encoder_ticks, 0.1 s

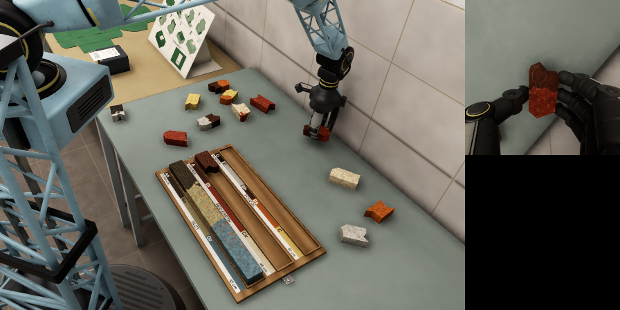R joints 55 74 20 71 -30 38 -15, 649 -551 64, 3 -1 -100, 98 -18 3, 39, tips 0 -31 175, 30 31 178, 0 31 178, -30 31 178. Torso joints 780. Base. Camera -418 -575 889, 70 21 -69, 33 -94 4
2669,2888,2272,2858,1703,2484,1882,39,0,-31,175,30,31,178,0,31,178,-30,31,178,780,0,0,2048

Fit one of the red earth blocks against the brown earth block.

2675,2839,2261,2935,1711,2457,1914,23,0,-16,171,30,22,176,0,22,176,-30,23,176,780,0,0,2048
